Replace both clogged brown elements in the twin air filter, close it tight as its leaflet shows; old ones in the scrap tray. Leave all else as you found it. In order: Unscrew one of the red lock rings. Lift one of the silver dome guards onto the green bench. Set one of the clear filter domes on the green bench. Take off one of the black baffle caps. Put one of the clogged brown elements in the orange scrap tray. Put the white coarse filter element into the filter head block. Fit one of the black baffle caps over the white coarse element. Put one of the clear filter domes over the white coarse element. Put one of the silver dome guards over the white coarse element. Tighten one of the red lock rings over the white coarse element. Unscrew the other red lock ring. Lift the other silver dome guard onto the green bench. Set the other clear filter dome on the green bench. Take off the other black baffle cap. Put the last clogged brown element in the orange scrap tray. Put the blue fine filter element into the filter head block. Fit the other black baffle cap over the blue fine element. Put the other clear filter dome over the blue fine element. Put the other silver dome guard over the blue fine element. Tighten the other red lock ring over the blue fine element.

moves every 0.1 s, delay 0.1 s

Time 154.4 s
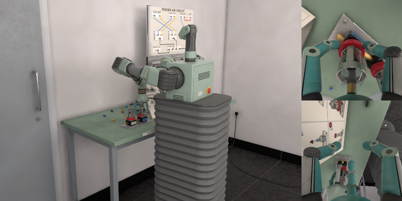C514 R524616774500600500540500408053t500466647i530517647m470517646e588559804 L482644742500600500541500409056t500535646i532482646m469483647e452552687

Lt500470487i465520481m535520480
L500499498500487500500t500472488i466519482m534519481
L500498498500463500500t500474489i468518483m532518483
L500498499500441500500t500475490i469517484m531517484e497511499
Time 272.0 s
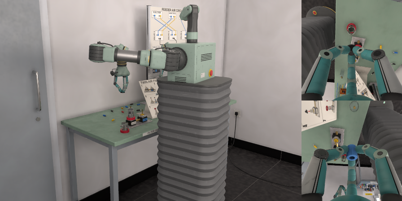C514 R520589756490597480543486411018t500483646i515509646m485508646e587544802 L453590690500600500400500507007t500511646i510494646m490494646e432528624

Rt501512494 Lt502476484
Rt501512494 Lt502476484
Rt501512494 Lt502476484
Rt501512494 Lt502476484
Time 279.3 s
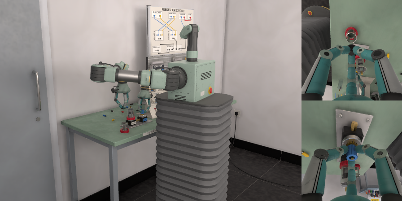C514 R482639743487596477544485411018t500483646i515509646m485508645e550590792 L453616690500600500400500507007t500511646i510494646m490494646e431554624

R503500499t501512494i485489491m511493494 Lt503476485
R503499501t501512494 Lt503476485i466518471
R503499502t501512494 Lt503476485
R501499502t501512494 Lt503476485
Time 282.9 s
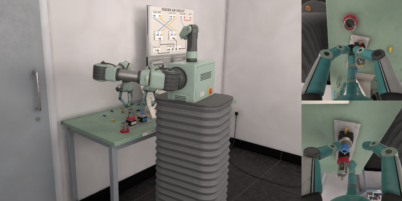C514 R497627749491598484543489411053t500466647i530517647m470517647e560578798 L462617706500600500400500507007t500511646i511494646m490494646e434555642

R564500527509500495500 L534499559t503476485
R564500526509500495500 L534499558t503476485
R562502524509500495500 L533500558t503476485
R557507522508500495500 L533504557t503476485
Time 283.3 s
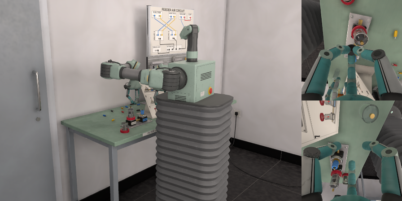C514 R517627758496600493543496410053t500466647i530517647m470517647e577574802 L472617725500600499400500507007t500511646i511494646m490494646e441555662

R548512519507500495500 L531512553t503476485
R533516512 L525524542t503476485
R519517506 L517533530t503476485
R507512501 L509533516t503476485
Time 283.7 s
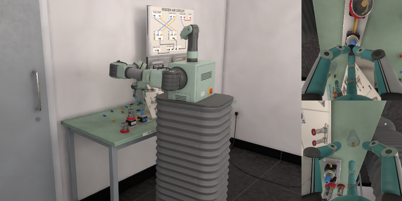C514 R530632764500600499543499410053t500466647i530517647m470517647e589575802 L481623740500600499400500507007t500511646i511494646m490494646e450559677

R502506499 L504527507t503476485
R500501498501500500500 L501516501t503476485
L501507499t503476485
Lt503476485
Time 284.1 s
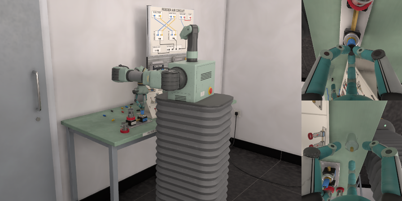C514 R531634764500600500543500410053t500466647i530517647m470517647e589576802 L482630742500600500400500507007t500511646i511494646m490494646e451564679

R501499499 Lt503476485
Lt503476485
Lt503476485
Lt503476485
Lt503476485
R499498498 Lt503476485
Lt503476485
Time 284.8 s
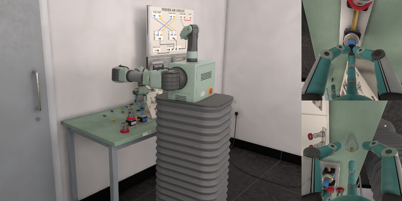C514 R531634764500600500543500410053t500466647i530517647m470517647e590576802 L482630742500600500400500507007t500511646i511494646m490494646e451564679

Lt503476485
Lt503476485
Lt503476485
Lt503476485
Lt503477485
L501500499t503477485
L501503499t503476485
L501505500t503476485
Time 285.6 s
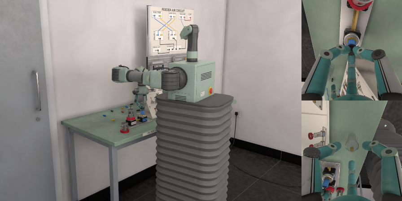C514 R530634764500600500543500410053t500466647i530517647m470517647e589576802 L482630742500600500400500507007t500511646i511494646m490494646e451564679

L501507499t503476485
L500506499t503477485
Lt503477485
Lt503476485
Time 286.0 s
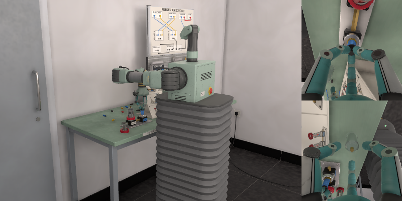C514 R530634764500600500543500410053t500466647i530517647m470517647e589576802 L482633742500600500400500507007t500511646i511494646m490494646e452566679

Lt503476485
Lt503476485
Lt503477485
Lt503477485
L501501498t503476485
L501503498t503476485
L501506498t503477485i467517472
R500499498 L501508498t503477485
Lt503476485m531516474
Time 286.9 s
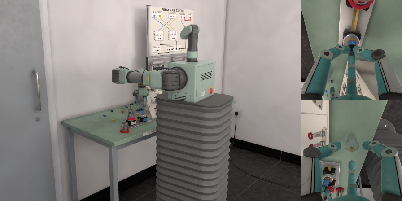C514 R530634763500600500543500410053t500466647i530517647m470517647e589576802 L482633742500600500400500507007t500511646i511494646m490494646e451566679

L500506499t503477485
L500504499t503477485
L500501499t503477485
L500498499t503477485
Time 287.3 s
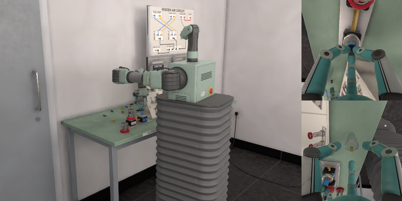C514 R530634763500600500543500410053t500466647i530517647m470517647e589576802 L482633742500600500400500507007t500511645i511494646m490494646e452567679

L500496499t503477485
L501495498t503477485
Lt503477485
Lt503477485
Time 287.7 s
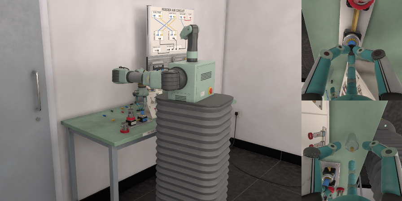C514 R530634764500600500543500410053t500466647i530517647m470517647e589576802 L482633742500600500400500507007t500511646i511494646m490494646e452566680

Lt503477485i466518471
Lt503477485
Lt502478486i467517472m529516476
R501503498 L500497499t501489494i482509489m516508490
R500510497 L500499499t500501500i499500500m501500500
R500520497 Lt500501500i501499500m499499500
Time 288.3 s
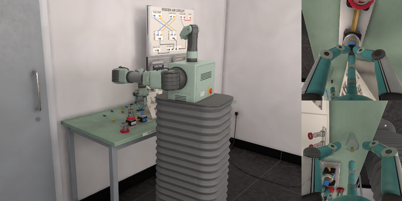C514 R530635764500600500543500410053t500466647i530517647m470517647e589576802 L482633742500600500400500507008t500512646i511494646m490494646e451566679

R500529497 Lt500502500i502499500m498499500
R500535498 Lt500503499i502499499m497498499
R500538498 Lt500506500i504498500m495497500
R500536498 L501495498t500508500i507495499m492496500
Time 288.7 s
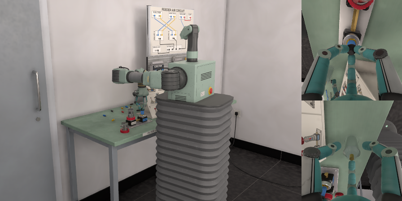C514 R530644763500600500543500410053t500466647i530517647m470517647e589581801 L482633743500600500400500507015t500515646i514492646m487492646e452566679

R501531499 L501487498t500515501i514492500m486492501
R501521499 L500472497t500517500i517490500m484491500
L499457496t500513500i512493500
R500504498 L493454485t500507500i506496500
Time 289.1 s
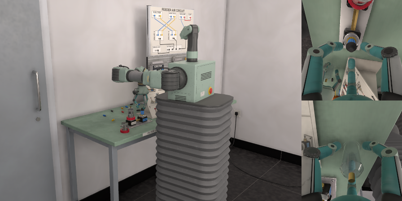C514 R530654763500600500543500410053t500466647i530517647m470518647e590588799 L482627742500600500400500507053t500534646i530483646m471483646e451562679

R500500498 L484462467
L475476449
L469488438
L466494434
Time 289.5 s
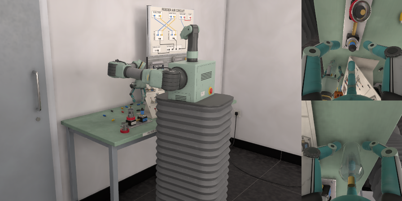C514 R530655763500600500543500410053t500466647i530517647m470518647e590588799 L476617730500600500400500507057t500537646i532481646m468481646e443555667

L466498433
L466499433
L466500433
L468508436
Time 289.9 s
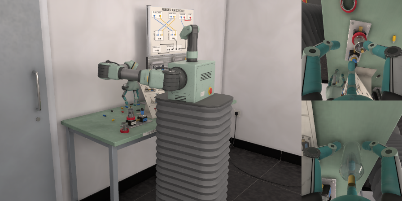C514 R530655763500600500543500410053t500466647i530517647m470518647e590588799 L464617709500600501400500507057t500537646i532481646m468481646e434554645

L471522441
L478537454
L486550471
L493550486
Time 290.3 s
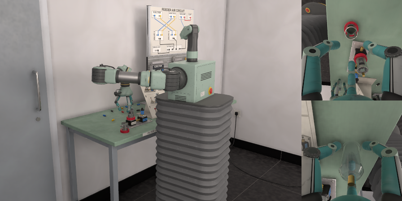C514 R530655763500600500543500410053t500466647i530517647m470518647e590588799 L456624694500600500400500507057t500537646i532481646m468481646e431558630

L498542495
L500527498
hold
L501505498
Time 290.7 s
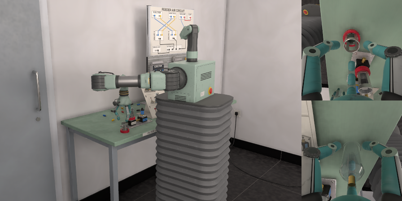C514 R530655763500600500543500410053t500466647i530517647m470518647e590588799 L455638692500600500400500507057t500537646i532481646m468481646e431567627

Rt500501500i498499500m501499500
Rt500505500i495497500m505497500
hold
Rt500505500i495497500m505497500
